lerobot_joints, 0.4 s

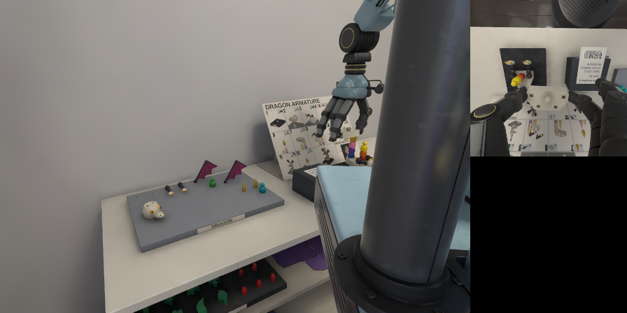R joints 21 30 35 113 -24 45 -97, 648 72 193, -1 0 -100, -57 82 0, 71, tips 0 -50 176, 30 96 176, 0 44 177, -30 95 177. Torso joints 516. Camera -233 291 409, 93 17 -34, 17 -98 -4
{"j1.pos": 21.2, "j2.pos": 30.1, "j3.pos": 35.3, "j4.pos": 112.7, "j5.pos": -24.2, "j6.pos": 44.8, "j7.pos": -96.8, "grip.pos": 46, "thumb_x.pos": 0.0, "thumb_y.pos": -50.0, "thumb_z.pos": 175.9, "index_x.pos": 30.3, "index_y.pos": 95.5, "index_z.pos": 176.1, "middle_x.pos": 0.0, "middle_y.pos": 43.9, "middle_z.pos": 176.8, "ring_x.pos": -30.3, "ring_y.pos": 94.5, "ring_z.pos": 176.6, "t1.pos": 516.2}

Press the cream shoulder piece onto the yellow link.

{"j1.pos": 26.0, "j2.pos": 34.5, "j3.pos": 34.5, "j4.pos": 106.7, "j5.pos": -25.8, "j6.pos": 46.9, "j7.pos": -105.5, "grip.pos": 37, "thumb_x.pos": 0.0, "thumb_y.pos": -12.3, "thumb_z.pos": 165.5, "index_x.pos": 30.3, "index_y.pos": 94.8, "index_z.pos": 176.2, "middle_x.pos": 0.0, "middle_y.pos": -6.1, "middle_z.pos": 156.8, "ring_x.pos": -30.3, "ring_y.pos": 94.4, "ring_z.pos": 176.7, "t1.pos": 516.2}
